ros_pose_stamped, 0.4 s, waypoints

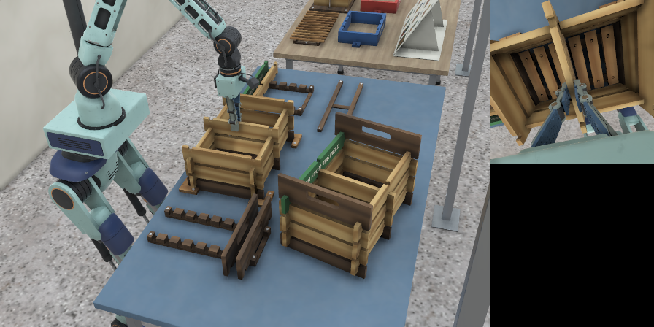R 424 141 955, 1 0 -100, 1 -100 0, 11. Base. Camera 1044 -1219 1944, -32 72 -61, 93 35 -7
pose: {position: {x: 0.4241, y: 0.1406, z: 0.9553}, orientation: {x: -1.000, y: -0.006, z: -0.004, w: 0.000}}
gripper: {position: 0.0111}
base: {forward: 0.0000, left: 0.0000, turn_left: 0.000}

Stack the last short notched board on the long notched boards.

pose: {position: {x: 0.4239, y: 0.1406, z: 0.9553}, orientation: {x: -1.000, y: -0.007, z: -0.003, w: 0.000}}
gripper: {position: 0.0263}
